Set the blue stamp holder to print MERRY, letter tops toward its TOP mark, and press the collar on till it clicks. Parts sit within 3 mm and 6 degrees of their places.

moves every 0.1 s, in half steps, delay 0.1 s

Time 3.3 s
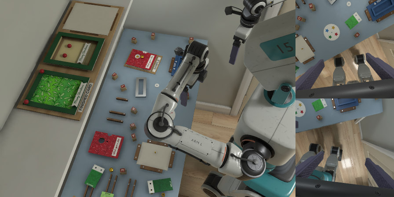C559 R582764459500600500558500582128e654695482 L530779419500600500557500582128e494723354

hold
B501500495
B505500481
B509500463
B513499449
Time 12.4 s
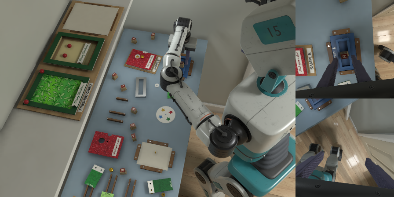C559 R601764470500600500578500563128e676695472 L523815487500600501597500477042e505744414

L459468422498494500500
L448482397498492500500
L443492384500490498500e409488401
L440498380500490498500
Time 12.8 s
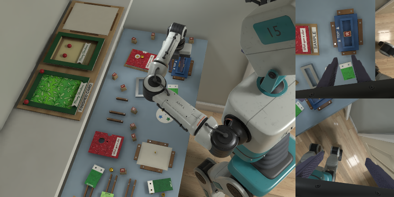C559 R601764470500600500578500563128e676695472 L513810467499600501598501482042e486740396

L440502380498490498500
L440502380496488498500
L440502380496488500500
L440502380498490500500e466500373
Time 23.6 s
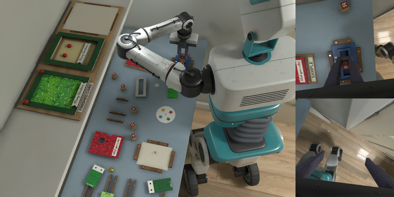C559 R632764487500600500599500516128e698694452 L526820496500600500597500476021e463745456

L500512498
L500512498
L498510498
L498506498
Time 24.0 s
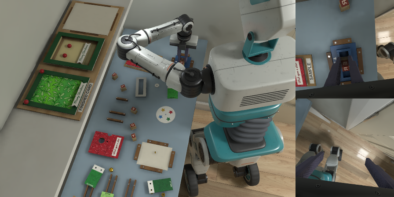C559 R632764487500600500599500516128e698694452 L526823496500600500597500476021e463746456

L500504498
hold
hold
L500502500500500500513
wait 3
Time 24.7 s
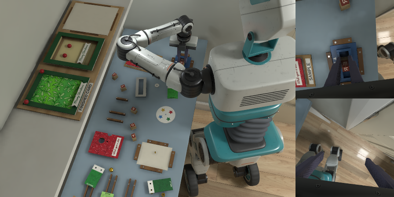C559 R632764487500600500599500516128e698694452 L526824496500600500597500476021e463746455

hold
hold
L500486500500500500540
L500462500500500500540
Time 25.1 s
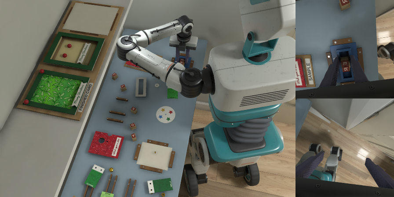C559 R632764487500600500599500516128e698694452 L526824496500600500597500476044e463746455

L494450505500492500531
L485452514500478500500
L475460527500460500500
L466472536498440500500e500482498
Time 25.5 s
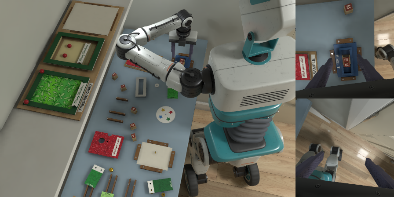C559 R632764487500600500599500516128e698694452 L524813498500600501599500487074e462742454

L462484538500428500500
L464492538500424500500
L464496536500422500500
L466498536500422500500
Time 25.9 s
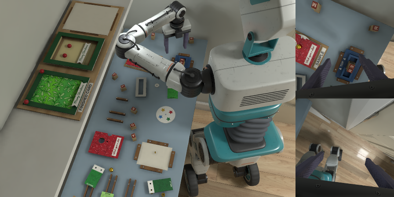C559 R632764487500600500599500516128e698694452 L515810507500600500591500542086e462740454

L464500538502422500500e500496500
L464500538502422502500e505494506
L459500545500424502500e507498509
L449500552500428500500e507500509
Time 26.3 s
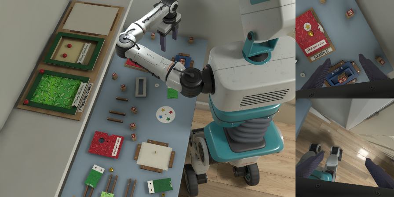C559 R632765487500600500599500515128e698695452 L507810515500600500551500586086e463740455

L437500565502448500500e512498515
L422504579502478500500
L426510577
L446524556
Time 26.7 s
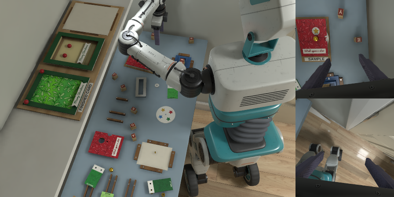C559 R632764487500600500599500516128e698694452 L492810530501600500522500598086e468741461

L469524534
L487512513
hold
L500500500500500502500
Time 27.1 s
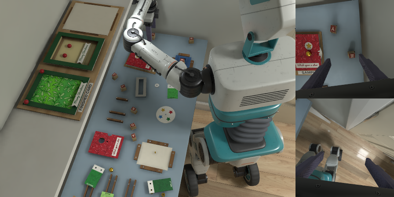C559 R632764487500600500599500516128e698694452 L487814537500600500522500597086e470743463

hold
hold
L500520502500504500500
L498540504500506500500
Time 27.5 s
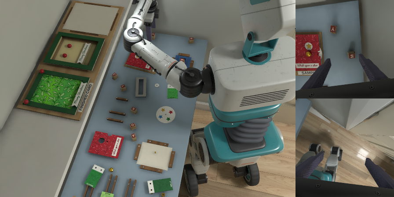C559 R632764487500600500599500516128e698694452 L487814537500600500523500597086e470743464

L498544504
L498534502
L500522500
L500514498
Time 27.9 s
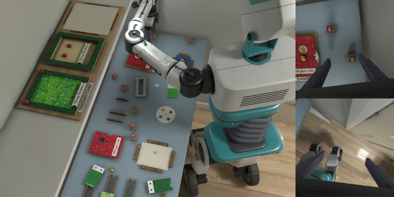C559 R632764487500600500599500516128e698694452 L486823537500600500525500597086e471747464

hold
hold
hold
L500500502500500500460
L500500502500500500460
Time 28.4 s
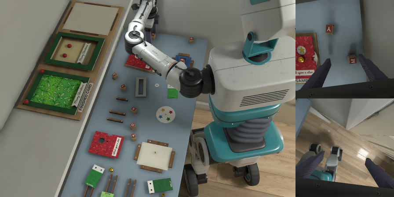C559 R632764487500600500599500516128e698694452 L486824537500600500525500597086e471748464

L500500500500500500460
L500500500500500500460
L500500500500500500460
L500500500500500500460
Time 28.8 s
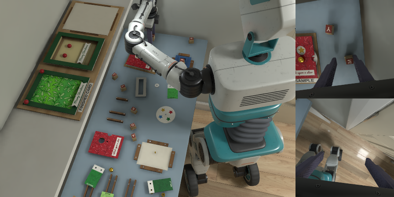C559 R632764487500600500599500516128e698694452 L486824537500600500525500597032e471748464

L500500500500500500478
hold
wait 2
L500478498
L504456498
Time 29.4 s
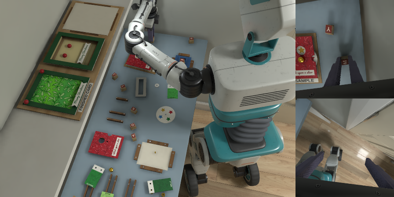C559 R632764487500600500599500516128e698694452 L486824537500600500525500597021e471747464

L513446489e493468491
L526450477
L550460456
L572472438500502498500
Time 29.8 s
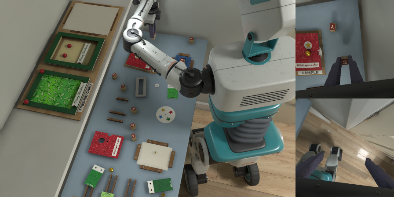C559 R632764487500600500599500516128e698694452 L490813533499600500525500597021e468741461

L581486429500508498500
L579496429498518498500
L562500445498540500500
L546502461498560500500e498492496
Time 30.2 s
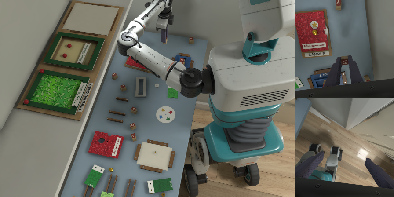C559 R632764487500600500599500516128e698694452 L507810518499600501535499594021e464740456

L537502470498570498500
L531500472498572498500
L529500473498572500500
L529500475500572500500
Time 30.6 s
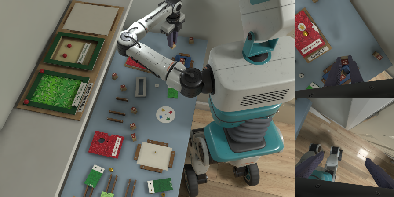C559 R632764487500600500599500516128e698694452 L515810511500600500578500563021e464740456

L529500475500572500500
L529500475500570500500
L531500474498570500500e502494504
L531498472498566500500
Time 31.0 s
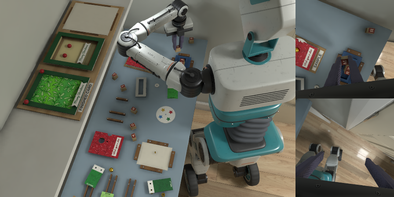C559 R632764487500600500599500516128e698694452 L522810506500600501599500512021e465740457

L527496475500552500500
L522496479500536500500
L513512489500520500500
L504526498
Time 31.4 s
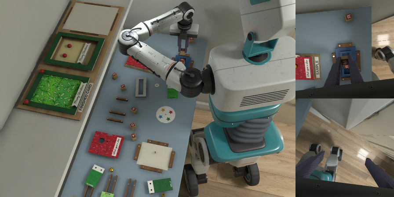C559 R632764487500600500599500516128e698694452 L527809501500600501597501477021e465740458

L500520500
L500506500
hold
hold
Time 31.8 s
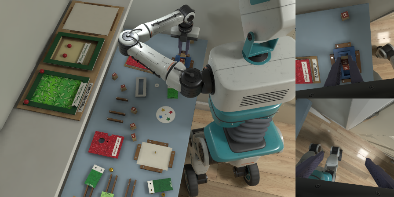C559 R632764487500600500599500516128e698694452 L527813500500600500597500476021e465742458

L498504500
L498510498
L498518498
L500522500
L500524500
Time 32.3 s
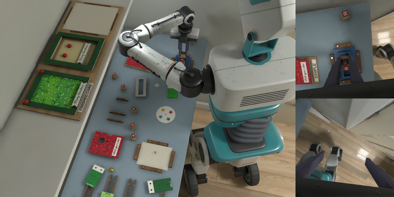C559 R632764487500600500599500516128e698695452 L527816500500600500597500476021e465743458

L500524498
L500518498
L500514500
L500516500
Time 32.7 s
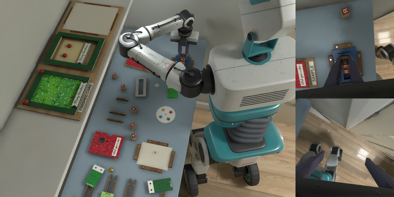C559 R632764487500600500599500516128e698695452 L527820500500600500597500476021e465745458

L500516500
L500510500
hold
hold
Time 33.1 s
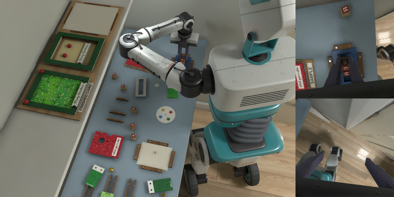C559 R632764487500600500599500516128e698694452 L527823500500600500597500476021e465746458

L500504500500500500513
hold
hold
hold
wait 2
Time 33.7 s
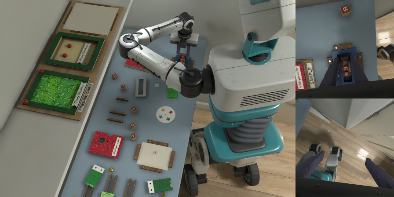C559 R632764487500600500599500516128e698695452 L527823500500600500597500476034e465746458

L500486500500500500508
Re500500502 L500466500e500478500
L503452508500496500500
L511452523500490500500
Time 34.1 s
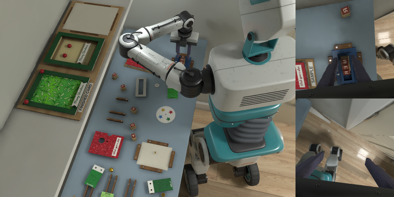C559 R632764487500600500599500515128e698694452 L527818500500600501597500476042e465743458

L521460548500478500500
L535472577500462500500
L543484596500464500500
L545498602
